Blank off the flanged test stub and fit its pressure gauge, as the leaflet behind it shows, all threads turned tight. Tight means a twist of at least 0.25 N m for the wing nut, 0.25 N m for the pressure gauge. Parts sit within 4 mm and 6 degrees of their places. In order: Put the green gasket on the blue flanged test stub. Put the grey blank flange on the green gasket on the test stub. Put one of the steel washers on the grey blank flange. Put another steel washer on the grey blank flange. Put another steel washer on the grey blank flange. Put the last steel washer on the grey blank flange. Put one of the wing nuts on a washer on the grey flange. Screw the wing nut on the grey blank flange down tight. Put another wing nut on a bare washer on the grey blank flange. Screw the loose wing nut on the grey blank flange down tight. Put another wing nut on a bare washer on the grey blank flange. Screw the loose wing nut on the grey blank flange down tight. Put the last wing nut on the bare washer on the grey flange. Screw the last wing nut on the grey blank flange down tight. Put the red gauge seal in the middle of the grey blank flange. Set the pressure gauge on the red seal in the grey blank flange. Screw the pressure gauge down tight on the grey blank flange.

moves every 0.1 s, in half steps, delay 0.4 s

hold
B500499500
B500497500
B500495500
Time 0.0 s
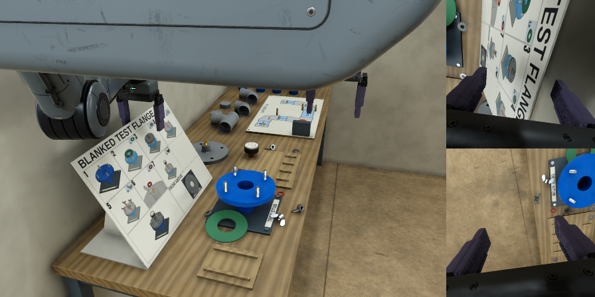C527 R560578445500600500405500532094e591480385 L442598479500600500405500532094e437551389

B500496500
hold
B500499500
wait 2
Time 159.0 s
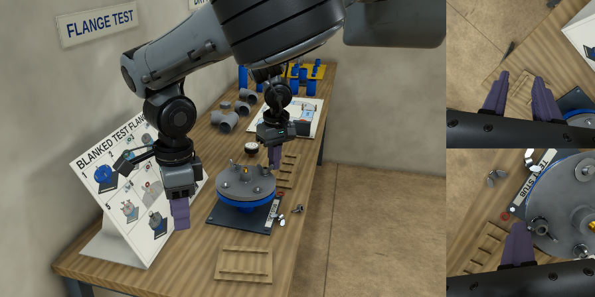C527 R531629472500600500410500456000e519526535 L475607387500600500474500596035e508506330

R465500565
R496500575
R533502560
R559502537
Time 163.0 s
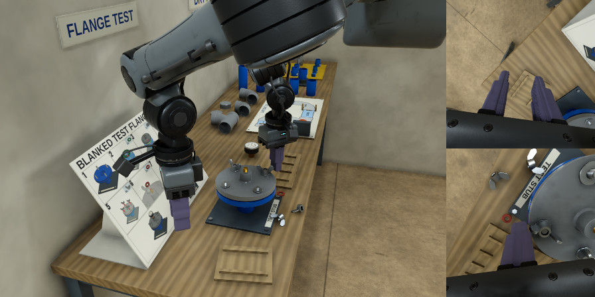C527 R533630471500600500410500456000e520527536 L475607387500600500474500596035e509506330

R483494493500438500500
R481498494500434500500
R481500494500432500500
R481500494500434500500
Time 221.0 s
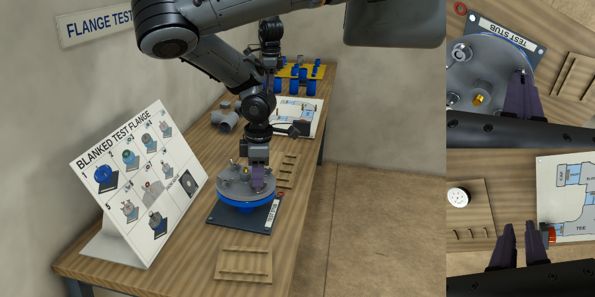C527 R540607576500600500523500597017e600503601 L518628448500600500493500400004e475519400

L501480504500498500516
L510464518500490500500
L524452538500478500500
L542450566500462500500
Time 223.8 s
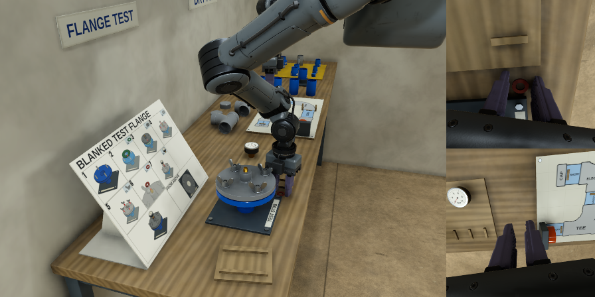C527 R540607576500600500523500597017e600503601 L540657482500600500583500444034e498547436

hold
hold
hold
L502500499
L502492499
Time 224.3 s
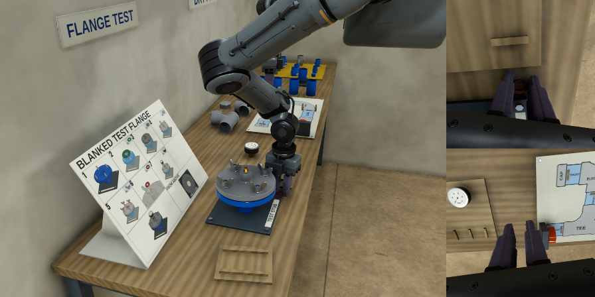C527 R540607576500600500523500597017e600503601 L540658483500600500583500444023e498547436

L505480502
L509468508
L512464511
L511470509
L508480506
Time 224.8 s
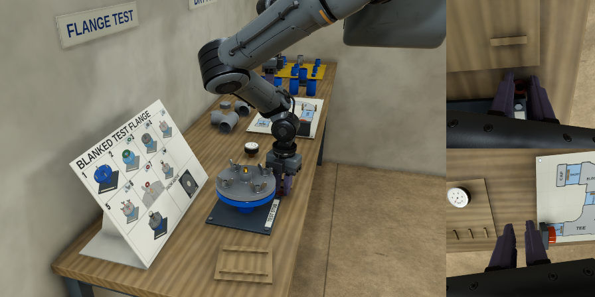C527 R540607576500600500523500597017e600503601 L540657483500600500583500444022e498547436

L505492502
hold
hold
hold
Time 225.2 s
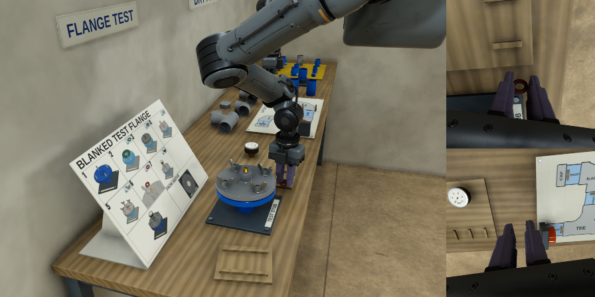C527 R540607576500600500523500597017e600503601 L542650484500600500583500444022e497544438

L505482502
L508456506
L506424506
L496400499
L471394484e454414503
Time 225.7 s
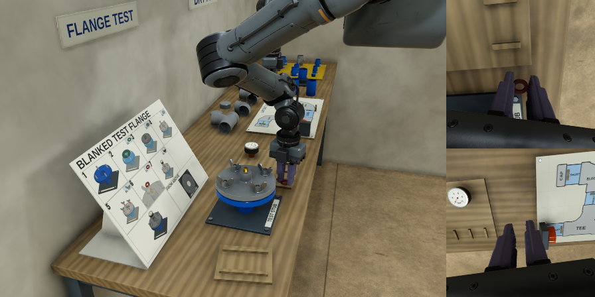C527 R540607576500600500523500597017e600503601 L543649485500600500583500444022e497544438

L448400465e442384490
L422418446496500501500e439394458
L408440435e440422419
L403462432
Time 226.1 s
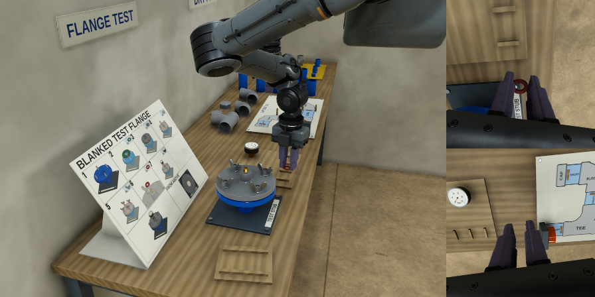C527 R540607576500600500523500597017e600503601 L544634485500600500583500444022e493537439

L406476435
L428492451
L453504468
L478510484
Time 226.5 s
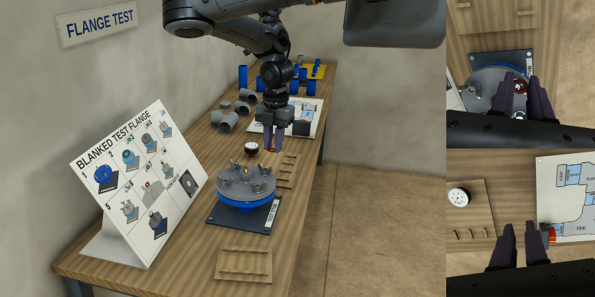C527 R540607576500600500523500597017e600503601 L531617477499600499583501444022e480516430

L492508496
L500504500
hold
hold
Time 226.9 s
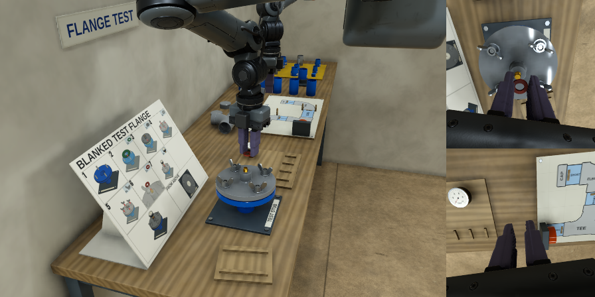C527 R540607576500600500523500597017e600503601 L512613464499600499583500444022e474510412

hold
L500512500
L500524500498500501500
L503534501
L501538502
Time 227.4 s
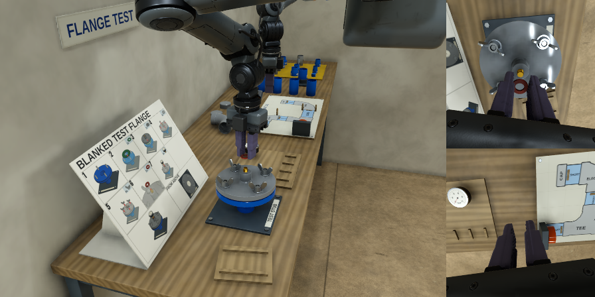C527 R540607576500600500523500597017e600503601 L511614463499600499583500444022e474510411

L500534500
L500524500
L500518500
L500514500
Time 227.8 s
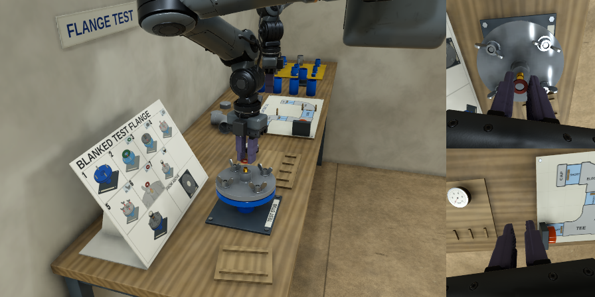C527 R540607576500600500523500597017e600503601 L512619463499600498583500444022e475514413

hold
L500502500
hold
hold
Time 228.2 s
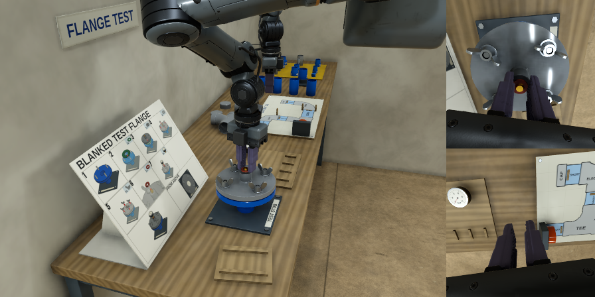C527 R540607576500600500523500597017e600503601 L512624463499600498583500444022e476518413

L500502500500500500511
hold
hold
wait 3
R496506493500502500540 L500496500
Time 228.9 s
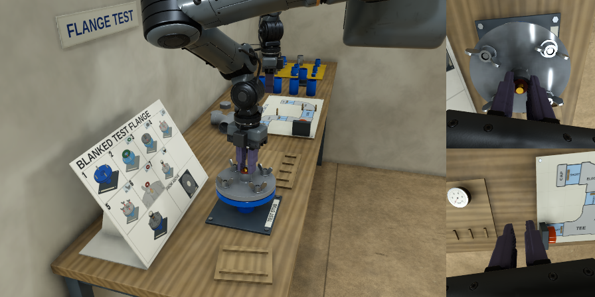C527 R540607576500600500523500597017e600503601 L512625463499600498583500444022e476518413

R488516479500506500540 L500490500
R477534457500512500540 L494480489500492500500
R465552434500518500540 L486470473500480500500
R454564416500524500534 L474468448501460502500
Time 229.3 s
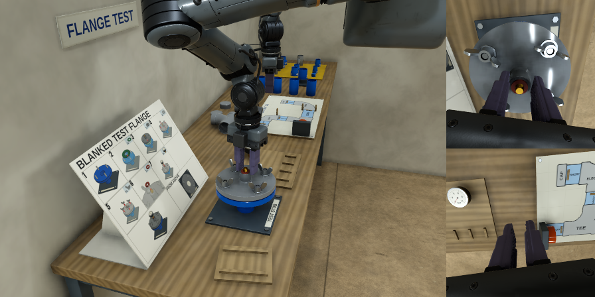C527 R540607576500600500523500597017e600503601 L512626463499600498583500444033e476518413

R451570407500526500500 L463472424501440502500
R451570407500526500500 L457476405502428499500
R452568411500526500500e400552454 L452480396502420499500e510474363
R461556424501522502500e419542456 L448482393501416502500
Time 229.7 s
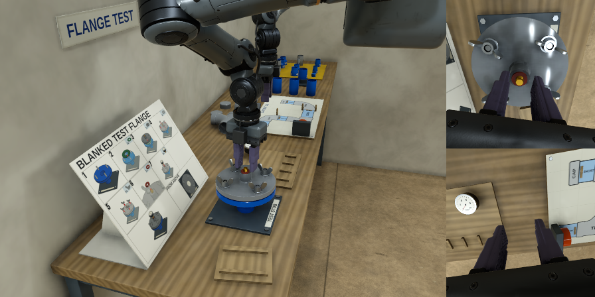C527 R537613569500600500529500596041e589506600 L511623462499600498585500448033e475516410

R474538448501514502500e448534465 L449482395501416502500
R486522473500508500500 L451484394502416499500
R494508489 L452484392502416499500
L448484391500416500500
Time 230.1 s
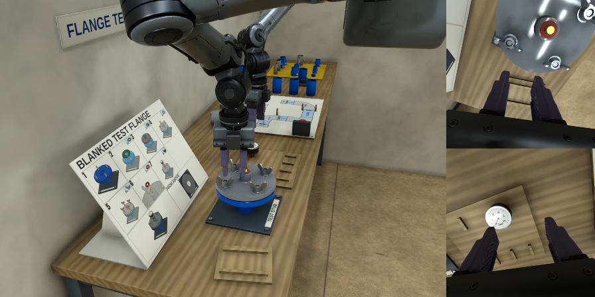C527 R525630547501600500549500587068e565517592 L501616441499600499600501500033e475511384

R501500502 L448484393500416500500
L450484397500420500500
L453484402500424500500
L462486420500438500500e551486453
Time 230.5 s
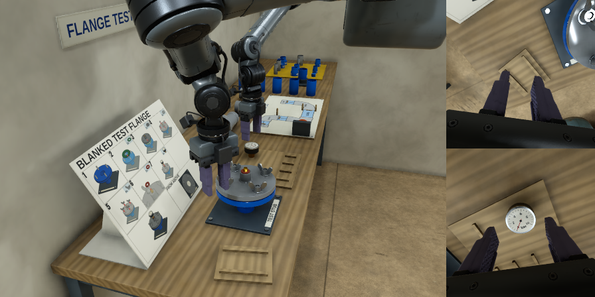C527 R521635539500600500556500583068e558522587 L491613421500600499584501554033e486506354

L475490445500458500500
L483496470500476500500
L494500489500490500500
L499500498
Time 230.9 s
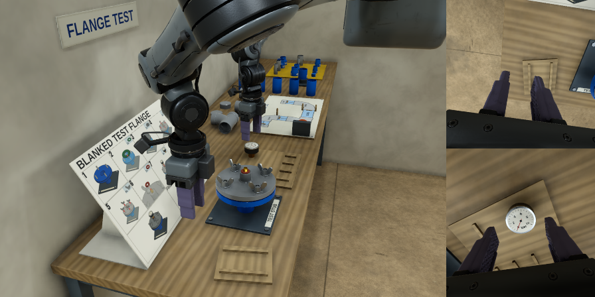C527 R521635539500600500556500583068e558522587 L480609398500600500536500593033e502504335

hold
hold
R500512500
R502526499
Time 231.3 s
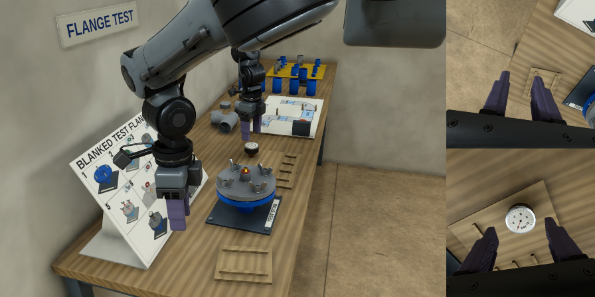C527 R521635539500600500555500583068e558522587 L475607387500600500508500600033e507502331

R504542499
R502550499
R501548497
R499538498
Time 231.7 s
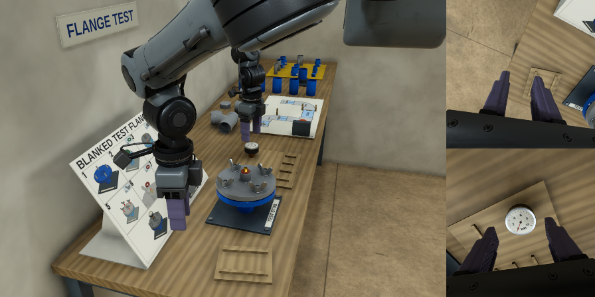C527 R521637540500600500556500583068e558523587 L475607387500600500508500600033e507502331

R498524501
R500512500
R500504500
hold
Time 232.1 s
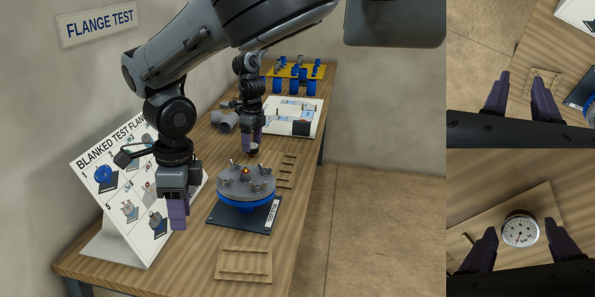C527 R521647539500600500555500583068e556529584 L475607387500600500508500600033e507502331

R501500502500500500460
R500500500500500500460
R498500501500500500460
hold
R500500500500500500460
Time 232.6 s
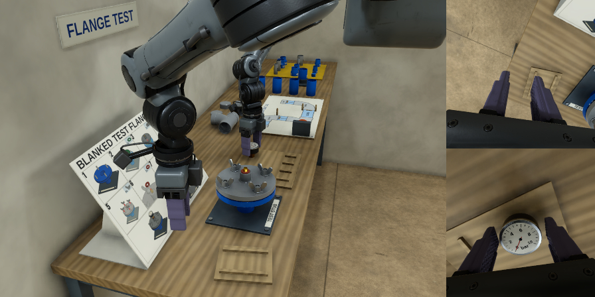C527 R521650539500600500555500583068e556531583 L475607387500600500508500600033e507502331

R500500500500500500490
R500498500500500500490
R500492500500500500490
R500482500
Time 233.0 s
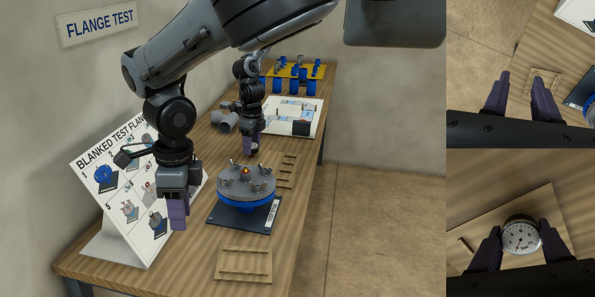C527 R521650539500600500555500583052e556531583 L475607387500600500508500600033e507502331

R500466500
R500454500
R501456502
R501466502
R500482500
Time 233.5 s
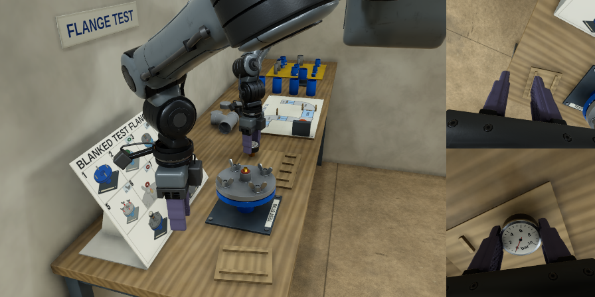C527 R521649539500600500555500583052e557530584 L475607387500600500508500600033e507502331

hold
hold
hold
R498494488500486500500e485492494
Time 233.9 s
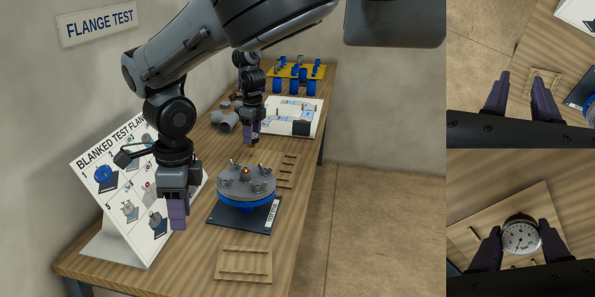C527 R521639539500600500555500583052e558525586 L475607387500600500508500600033e507502331

R497486472500468500500
R492474452500442500500
R492466435500420500500
R488460424500408500500
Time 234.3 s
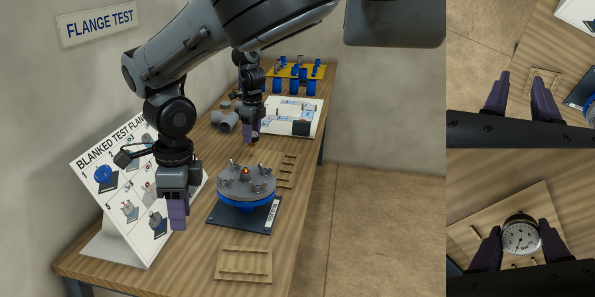C527 R521638539500600500554500584052e558525586 L475607387500600500508500600033e507502331

R489458419500402500500e434474455
R489458419500400500500e432468449
R489460419499402498500e434470442
R488460417499400498500e436470437
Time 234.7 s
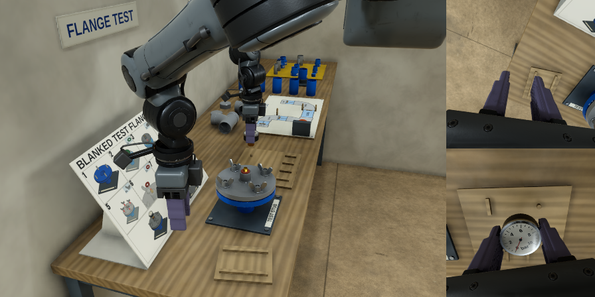C527 R520632527500600500508500600052e550522583 L475607387500600500508500600033e507502331

R490460417500400500500e441470434
R490460417498400501500e446468430
R488462415498400501500e448462423
R488464415500400500500e453466419
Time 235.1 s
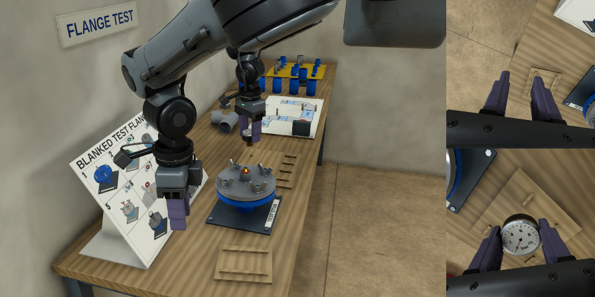C527 R517623510500600500438500578052e536516572 L475607387500600500508500600033e507502331

R488466415500400500500e459464419
R488470415500400500500
R488474415500402500500
R489484419498406501500
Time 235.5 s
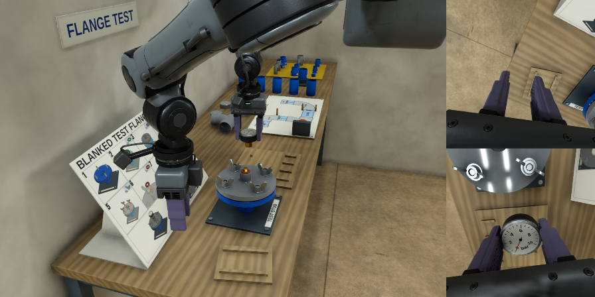C527 R515615491500600500401500513052e523508556 L475607387500600500508500600033e507503331

R490496427498412501500
R494504447500434500500
R495508468500458500500
R497506486500478500500
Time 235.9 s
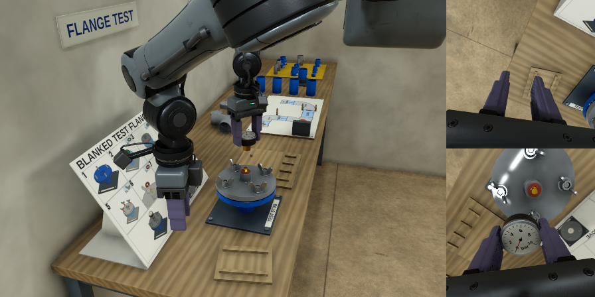C527 R512609472500600500419500441052e515501537 L475607387500600500508500600033e507502331

hold
hold
hold
hold
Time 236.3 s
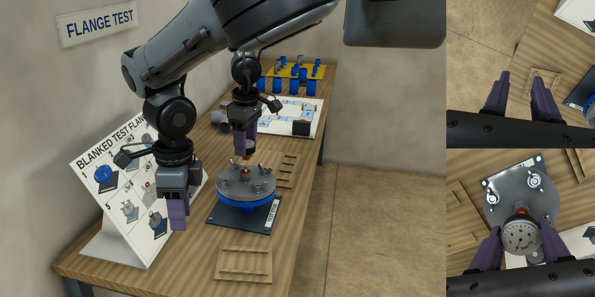C527 R511610463500600500450500413052e513499524 L475607387500600500508500600033e507502331

R500506500
R500514500
R500524500
R498530501
R498526501
R500518500
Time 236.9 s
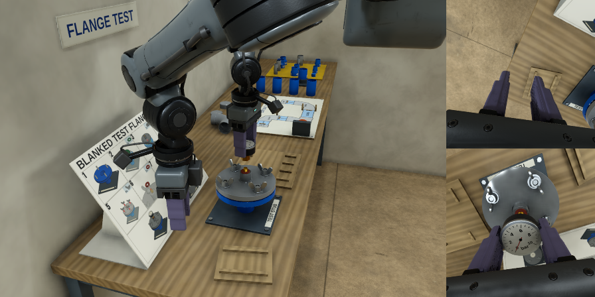C527 R511610462500600500453500412052e513499523 L475607387500600500508500600033e507502331

R500510500
R500506500
hold
hold
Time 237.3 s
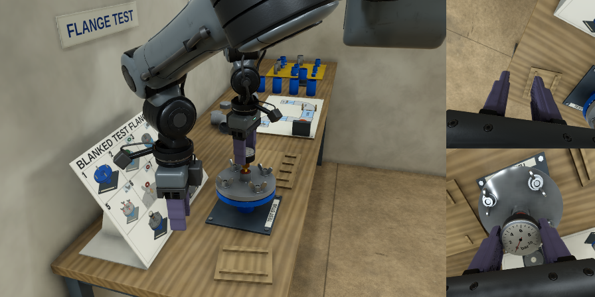C527 R511616462500600500453500412052e513503522 L475607387500600500508500600033e507502331

R498504501500548500500
R498504501500596500500
R498504501500616500500
R498504501500618500500
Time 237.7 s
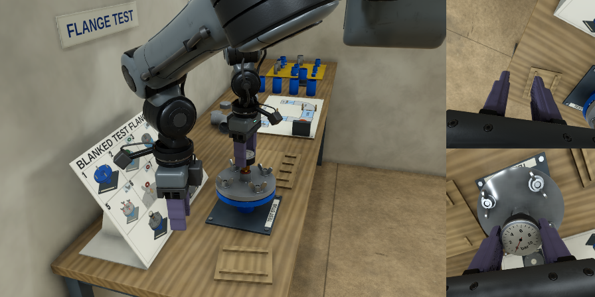C527 R511617462500600500453500412052e513504522 L475607387500600500508500600033e507502331

R498504501500618500500
R498504501500616500500
R498504501500618500500
R498504501500618500500e506524506
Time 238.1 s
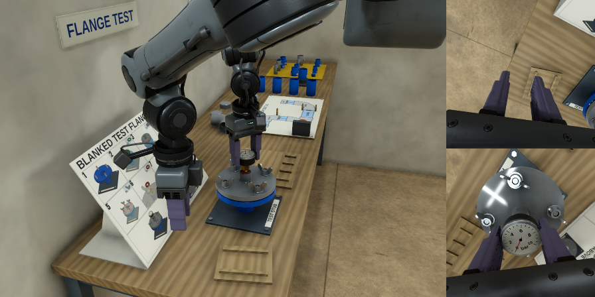C527 R511617462500600500408500461052e514510525 L475607387500600500508500600033e507502331

R499504503500618500500e503510503
R498504501500618500500e501502502
R498504501500618500500e502506506
R498504501500616500500e501502502
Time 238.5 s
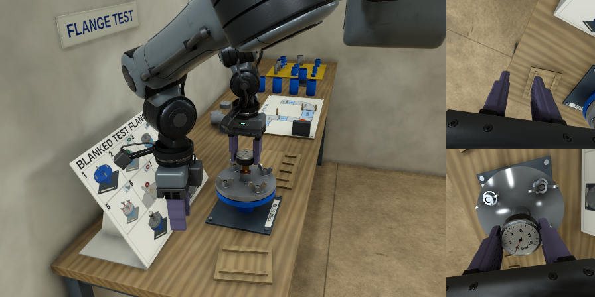C527 R511617462500600500411500546052e516518529 L476607387500600500508500600033e507502331

R498504501500616500500e501502502
R498504501500618500500e500498500
R498504501500618500500e502504506
R498504501500618500500e501504504
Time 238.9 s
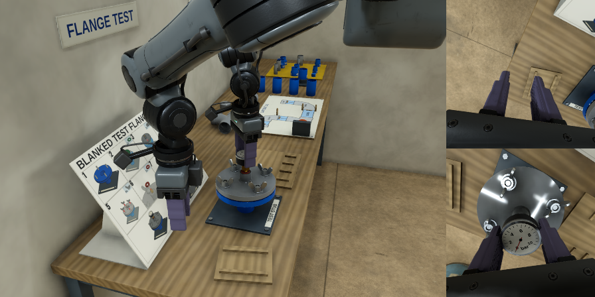C527 R511617462500600500478500598052e516519529 L476607387500600500508500600033e507502331

R498504501500618500500e501502502
R498504501500618500500e501502502
R498504501500618500500e500500500
R498504501500618500500e501504504
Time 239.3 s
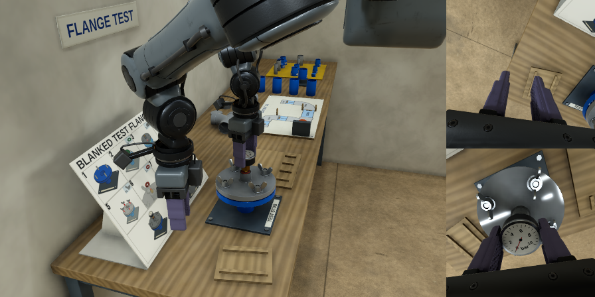C527 R511618462500600500552500586052e516519529 L475607387500600500508500600033e507502331

R498504501500618500500e501502502
R498504501498618501500e501504504
R498504501498618501500e501500502
R498504501500618500500e503508503
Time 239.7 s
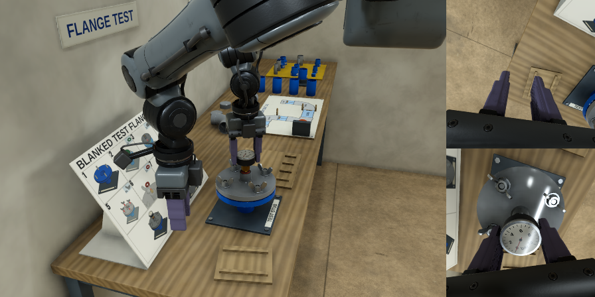C527 R511618462500600500600500504052e516519529 L476607387500600500508500600033e507502331

R498504501499616498500
R498504501499610498510
R498504501500570500508
hold
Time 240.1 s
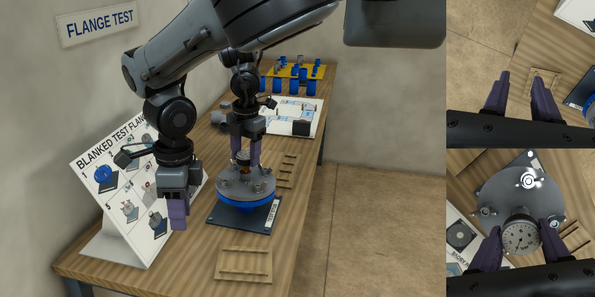C527 R511618462500600500566500425052e516520529 L476607387500600500508500600033e507502331

hold
hold
hold
hold
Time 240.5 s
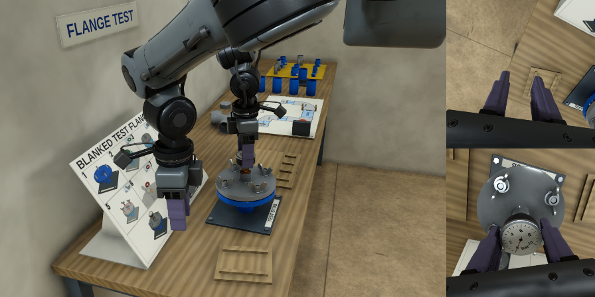C527 R511618462500600500510500400061e518525530 L475607387500600500508500600033e507502331

hold
R500500500500454500500e493480498
R500500500500406500500
R500500500500388500500
R500500500500388500500e490466489
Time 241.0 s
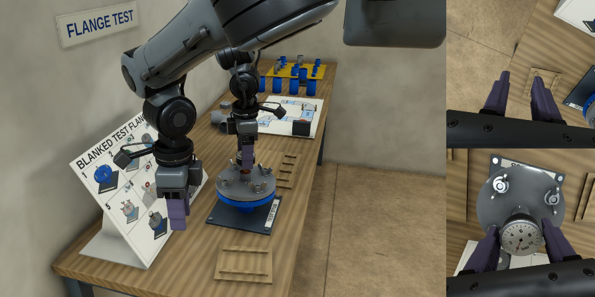C527 R511618462500600500510500400060e518525530 L475607387500600500508500600033e507502331

R500500500500388500500
R500500500500388500500e490462482
R500500500500388500500
R500500500500388500500e492458482
